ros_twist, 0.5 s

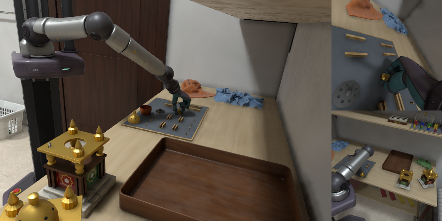R 361 586 24, 0 0 -100, 0 100 0, 9, tips 15 29 124, 16 64 125, 6 44 72, -10 40 63, -21 39 57. Camera 1263 -113 472, -77 52 -37, 53 84 8

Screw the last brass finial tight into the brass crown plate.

twist: {linear: {x: 0.001, y: 0.000, z: 0.038}, angular: {x: 0.00, y: 0.00, z: 0.00}}
gripper: {position: 0.000}
thumb: {thumb_x: 0.000, thumb_y: 0.000, thumb_z: 0.000}
index: {index_x: 0.000, index_y: 0.000, index_z: 0.000}
middle: {middle_x: 0.000, middle_y: 0.001, middle_z: -0.010}
ring: {ring_x: 0.000, ring_y: 0.000, ring_z: -0.009}
little: {little_x: -0.001, little_y: 0.000, little_z: -0.004}
